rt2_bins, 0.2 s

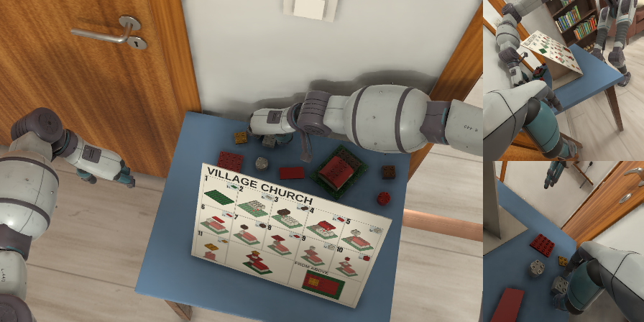R 841 -80 27, 11 -7 -99, 55 83 0, 28, tips 21 25 153, 22 91 155, 9 54 93. L 810 339 95, 0 0 -100, 40 92 0, 50, tips 21 -10 153, 21 -106 155, 9 -54 93. Base. Camera 227 138 1449, 37 -8 -93, -28 -96 -2

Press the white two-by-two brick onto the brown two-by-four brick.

0 128 128 128 128 128 128 219 128 134 128 129 122 128 128 128 128 128 128 128 128 128 128 148 128 128 128 128 128 128 128 128 128 128 128 128
